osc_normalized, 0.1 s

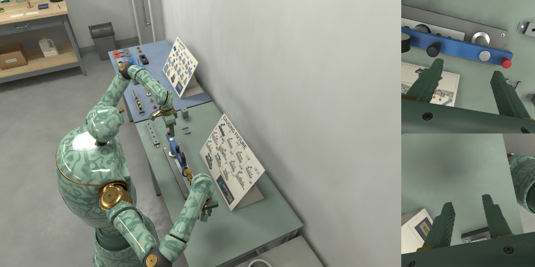R 392 -387 211, 0 0 -100, -99 13 0, 38. L 413 93 260, 2 -2 -100, 0 100 -2, 65. Base. Camera 182 -898 1252, 26 65 -71, 92 -39 -2

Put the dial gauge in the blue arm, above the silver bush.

[0.000, 0.000, 0.000, 0.000, 0.000, 0.000, 0.31, -0.012, 0.140, -0.022, 0.000, 0.000, 0.000, -0.18, 0.000, 0.000, 0.000]
